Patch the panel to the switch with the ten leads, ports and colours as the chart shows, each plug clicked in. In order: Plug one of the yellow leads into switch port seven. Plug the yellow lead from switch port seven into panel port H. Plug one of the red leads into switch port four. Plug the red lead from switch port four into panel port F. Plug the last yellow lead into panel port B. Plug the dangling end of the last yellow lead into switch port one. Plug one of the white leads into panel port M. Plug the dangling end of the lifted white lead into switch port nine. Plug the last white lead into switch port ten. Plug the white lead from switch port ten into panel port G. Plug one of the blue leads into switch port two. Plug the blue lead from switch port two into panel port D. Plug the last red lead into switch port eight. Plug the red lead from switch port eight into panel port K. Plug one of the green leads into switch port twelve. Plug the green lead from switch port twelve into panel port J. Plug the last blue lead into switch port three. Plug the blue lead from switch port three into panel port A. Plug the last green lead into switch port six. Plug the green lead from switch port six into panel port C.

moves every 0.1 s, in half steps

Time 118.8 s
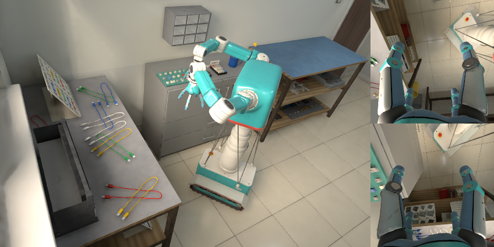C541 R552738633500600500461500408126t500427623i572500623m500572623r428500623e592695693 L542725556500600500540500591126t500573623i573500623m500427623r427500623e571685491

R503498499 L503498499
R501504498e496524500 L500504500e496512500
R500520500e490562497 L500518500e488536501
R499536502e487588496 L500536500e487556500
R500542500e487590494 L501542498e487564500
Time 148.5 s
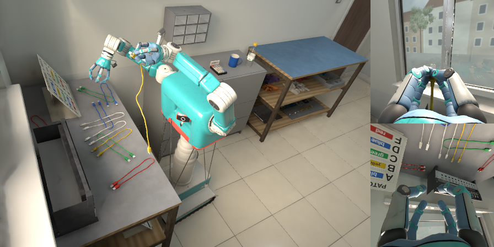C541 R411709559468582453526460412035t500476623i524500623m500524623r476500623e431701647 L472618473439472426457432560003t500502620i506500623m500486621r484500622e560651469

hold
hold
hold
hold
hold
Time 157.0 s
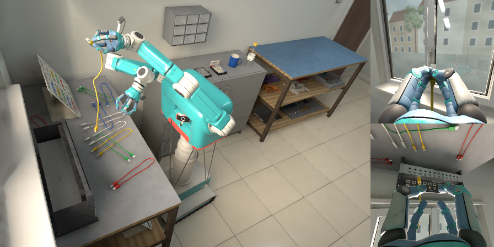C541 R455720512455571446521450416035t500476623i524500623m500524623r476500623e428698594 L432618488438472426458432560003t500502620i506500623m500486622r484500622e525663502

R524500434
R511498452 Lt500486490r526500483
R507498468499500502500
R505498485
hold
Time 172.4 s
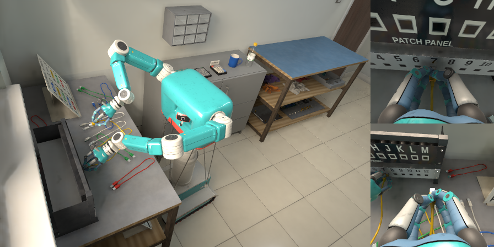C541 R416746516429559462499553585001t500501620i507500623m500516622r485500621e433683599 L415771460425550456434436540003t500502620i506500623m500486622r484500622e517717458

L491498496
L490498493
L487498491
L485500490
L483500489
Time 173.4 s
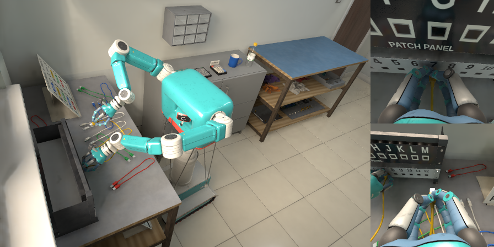C541 R417746517429559462499553585001t500501620i507500623m500516622r485500621e433683599 L413771460425550457434437540002t500501619i506500623m500485622r484500622e516718459

L497498496
L499498497
L499498497499498502500
hold
hold
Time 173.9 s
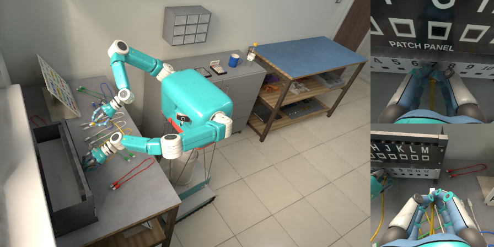C541 R416746516429559462499553585001t500501620i507500623m500516622r485500621e433683599 L413771460425550456434436540002t500501619i506500622m500486622r484500622e517718459

hold
L500498500
L504498502i466500467
L502498501t500489491i475500478m500525482r527500482
Lt500506500i496500494m500508495r510500495
L500498500t500518503i514500500m500494501r496500501
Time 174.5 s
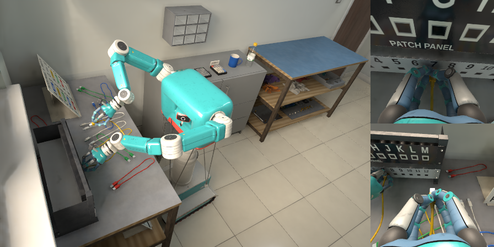C541 R416746516429559462499553585001t500501620i507500623m500516622r485500621e433683599 L413771460425550456434436540005t500504619i508500622m500485622r483500622e517718459

Lt500519504i515500501m500492501r494500501
L502496501m500492502r494500501
L504496502t500510503m500493502r495500501
L504494502t500509503i506500502m500498501r499500501
R504496496 L507492504t500509503i505500501m500501500
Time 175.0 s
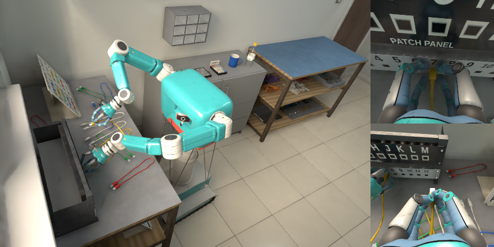C541 R416746516429559462499553585001t500501620i507500623m500516622r485500621e433683599 L414771460425550456434436540029t500519622i521500623m500477624r477500624e517718458

R513494469 L520486510i502500501r501500500
R524490438500502500500 L531480518t500506502
R535488408 L543476526t500499500i499500500
R540486393500502500500 L553470529t500497499
R539488390 L562462533t500496499
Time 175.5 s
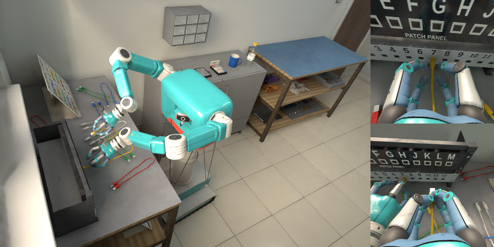C541 R424744495429560463501553585001t500501620i507500623m500516622r485500621e439684581 L425765466425549456434436540032t500524624i522500624m500478623r478500623e521712454

R532490395499502502500 L571456529t500501499i502500500m500497500r497500500
R515496411 L573446505499502497500
R495504433500502500500 L572438473t500502500
R475512447 L567426455499504497500
R460516464 L568424431498502495500
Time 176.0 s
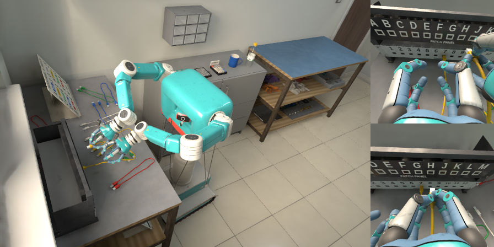C541 R423745475428560465502553585001t500501620i507500623m500516622r485500622e449692563 L444749460425550457434437541036t500525623i524500624m500475623r475500623e536699443

R462514477 L568424422498502495500
R473510487 L567424424497502496500e605448468
R487502494 L561432432499502497500
L551440443499502497500
L537458458499502497500
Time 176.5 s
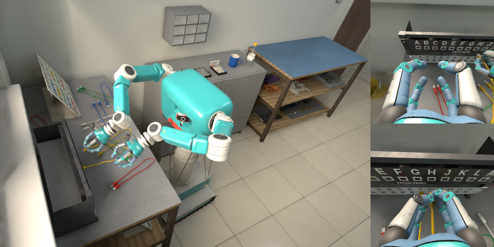C541 R418748472428559464502553585001t500501620i507500623m500516622r485500622e449697561 L459732442426552458433440543036t500525623i524500624m500475623r475500623e562688435

L521474475
L510486489
L504494497
hold
hold
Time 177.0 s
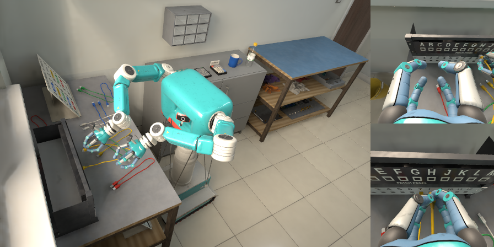C541 R418748472428559464502553585001t500501620i507500623m500516622r485500622e449697561 L461730439426553458433440543036t500525623i524500624m500475623r475500623e566687434

hold
hold
hold
R500498500496498504500
R500498500492498507500
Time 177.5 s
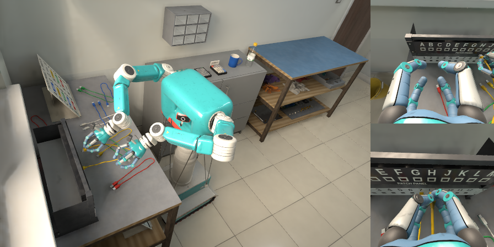C541 R417748472427557463500555584001t500501620i507500623m500516622r485500622e448697561 L461730439426553458433440543036t500525623i524500624m500475623r475500623e566687434

R497498501491498509500e499496502
R498498499489498513500
R498498499489498513500
R498498499487496512500
R496498498487496512500
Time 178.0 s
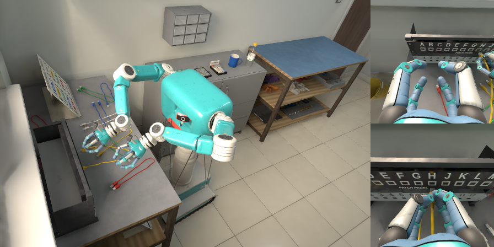C541 R416748471423545455492563577001t500501620i507500623m500516622r485500622e448697562 L461730439426553458433440543036t500525623i524500624m500475623r475500623e566687434

R496498498489498513500
R496498498491498509500
R495498497492498507500
R493496496
R491496496
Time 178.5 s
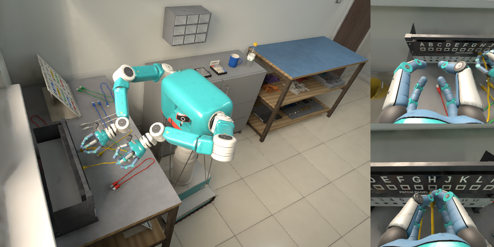C541 R414748470421537452487567573001t500501620i507500623m500516622r485500622e447699562 L461730439426553458433440543036t500525623i524500624m500475623r475500623e566687434

R491496496
R493498496
R496496496
R495496497
hold
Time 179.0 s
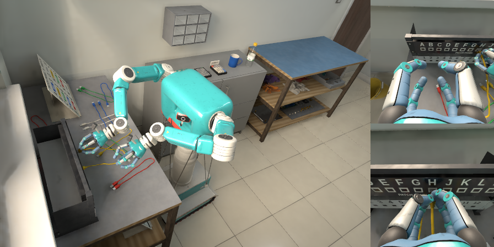C541 R413748469421537452487567573001t500501620i507500623m500516622r485500622e447700562 L461730439426553458433440543036t500525623i524500624m500475623r475500623e566687434

hold
hold
hold
hold
R495498497
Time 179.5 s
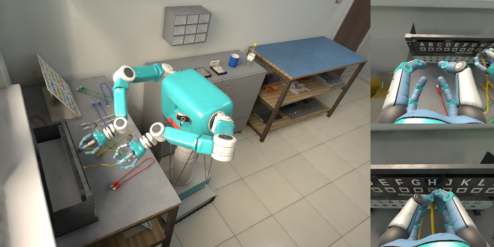C541 R413748469421537452487567573001t500501620i507500623m500516622r485500622e447700562 L461730439426553458433440543036t500525623i524500624m500475623r475500623e566687434

R493498496
R491498496
R487498494
R487498494
R486500493
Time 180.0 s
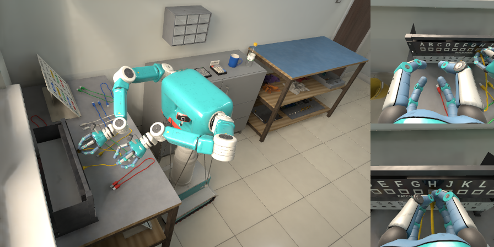C541 R412748468421537452487567573001t500502620i507500623m500516622r485500622e447700561 L461730440426553458433440543036t500525623i524500624m500475623r475500623e566687434

R482500491
R480500490
R479502489
R480502490
hold
R488502496
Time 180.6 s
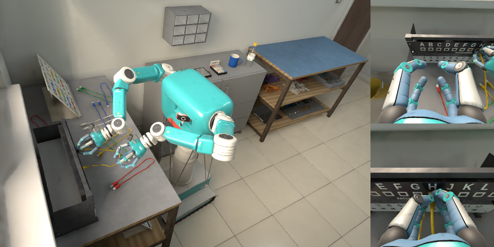C541 R410748467421537452487567573001t500502620i507500623m500516622r485500621e448701561 L462730440426553458433440543036t500525623i524500624m500475623r475500623e566687434

R494500499
R497500501
hold
hold
hold
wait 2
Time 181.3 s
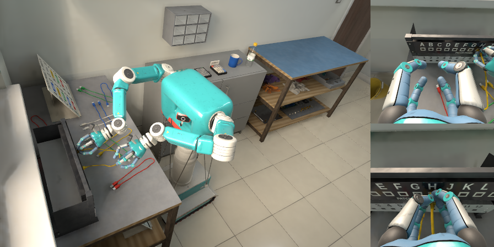C541 R410748468421537451486567573001t500502620i507500623m500516622r485500621e447701561 L461730439426553458433440543036t500525623i524500624m500475623r475500623e566687434

R499498502 L514490498501500498500
R501498503t500520482i465500467 L532480498502498496500
Rt500511489i474500478m500473482r525500483 L562464497504494496500
R500498500t500492499i496500493m500490495r508500495 L587450496505492494500
Rt500481503i513500500m500504501r495500501 L603442495505492489500
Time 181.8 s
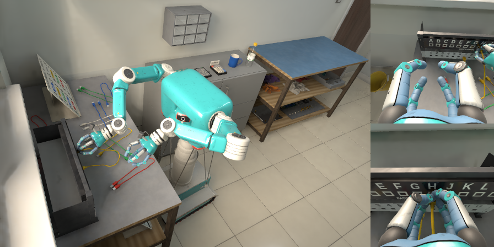C541 R411748468421537452487567573004t500499619i508500621m500516622r485500621e447701561 L477722438430557457428442538036t500525623i524500624m500475623r475500623e578684434

Rt500482503i514500501m500506501r493500502 L606442494505492489500
R502496501t500483504m500507501r492500502 L597446494507492490500
R505496503 L585452495506494492500
R508494506t500495501m500502501r498500501 L559464498503496495500
R513494509 L536480500502496496500
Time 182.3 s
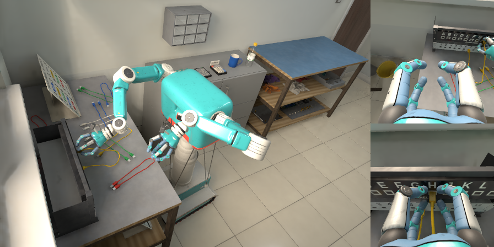C541 R412747468421537452487567573031t500479623i521500623m500523623r477500624e447700561 L498711437437564456422445532036t500525623i524500624m500475623r475500623e599683437

R524490514m500499500r501500500 L516490499
R538482523 L504494500
R550474529e504460513
R556468532
R559460538496502498500
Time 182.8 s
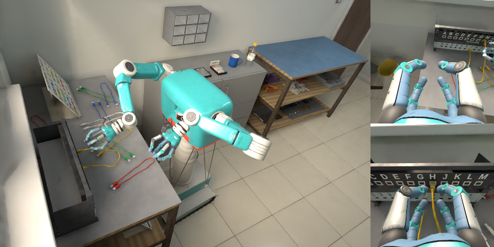C541 R423742475421537451486567573031t500478623i521500623m500522623r478500623e448692564 L499710437438564455422446531036t500525623i524500624m500475623r475500623e601684437

R556454546489506490500t500497500i503500500m500503500r498500500
R534456557475512474500
R510462570460518460500i503500500m500502500
R489466577451524451500
R480468581448530443500
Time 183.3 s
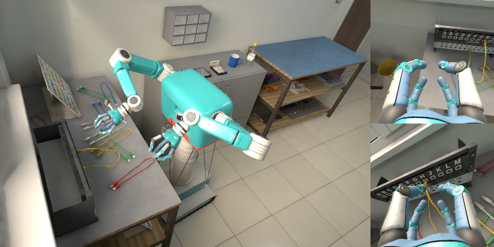C541 R428732493426546450522586546036t500475623i524500623m500524623r476500624e440685580 L499710437438564455422446531036t500525623i524500624m500475623r475500623e601684437

R480470581447534440500
R480470581449536441500e462506599
R480470581451538442500e471506599
R479468583452540440500e479508601
R479470583455544442500e487506598
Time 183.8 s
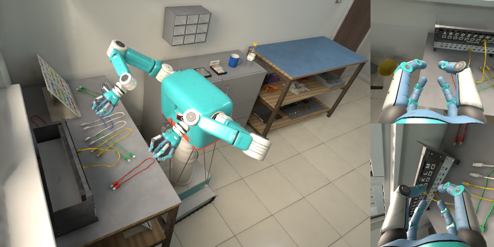C541 R422725515439560449574566489036t500475623i525500623m500524623r476500624e430687608 L499710437438564455422446531036t500525623i524500624m500475623r475500623e601684437

R480470581458546441500
R480468581458548441500
R480470581461548443500
R480470581464550442500
R480470581467552441500
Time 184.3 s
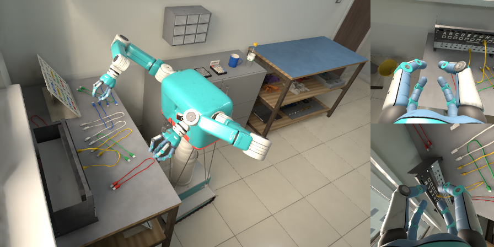C541 R417717537452572450578508437036t500475623i525500623m500524623r476500624e431689633 L499710437438564455422446531036t500525623i524500624m500475623r475500623e601684437

R480470581469556440500
R479470579472556444500
R481472573477552448500
R485476562481544457500
R489482544488532470500
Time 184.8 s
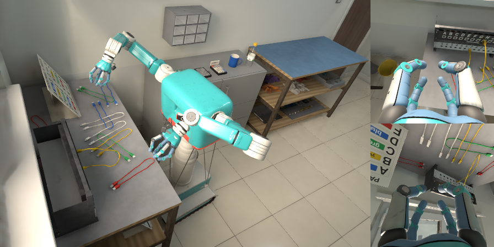C541 R412711556466581452534463414036t500475623i525500623m500524623r476500624e436691650 L499710437438564455422446531036t500525623i524500624m500475623r475500623e601684437

R494490526494518481500
R499494511497508492500
R500496504
hold
hold
B500500501
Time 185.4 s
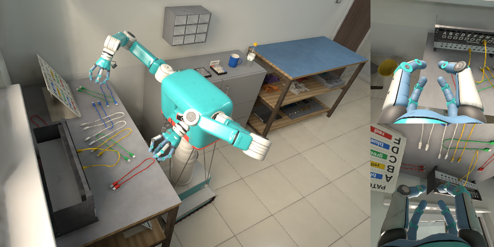C541 R411710559468582452526459413036t500475623i525500623m500524623r476500624e438691652 L499710437438564455422446531036t500525623i524500624m500475623r475500623e601684437

B499500511
B498500528
R503496499 L506496501 B497500543
B496502548
B497503542
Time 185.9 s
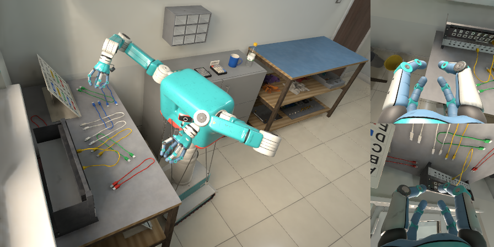C541 R413710545473582449535459416036t500475623i525500623m500524623r476500624e430691641 L514710433443564449419445522036t500525623i524500624m500475623r475500623e615684445

B499505528
hold
R501498503 L497498501
hold
hold
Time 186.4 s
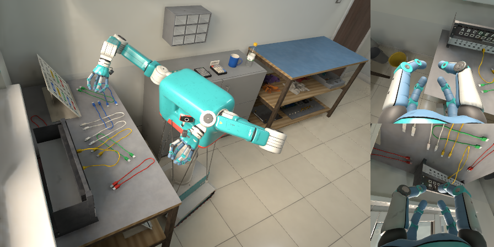C541 R415710539475582448539459418036t500475623i525500623m500524623r476500624e426691636 L520710432445564446418446518036t500525623i524500624m500475623r475500623e620684448

hold
R500498500
hold
hold
hold
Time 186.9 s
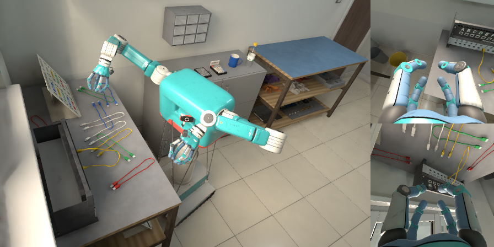C541 R415710540475582448539459418036t500475623i525500623m500524623r476500624e427691636 L520710433445564446418446518036t500525623i524500624m500475623r475500623e620684448

R505498503 L488508505 B500500500
R507496504 L471520510500498500500
R507496504 L445538515501498498500
L420556518501496498500
L406566523503496499500
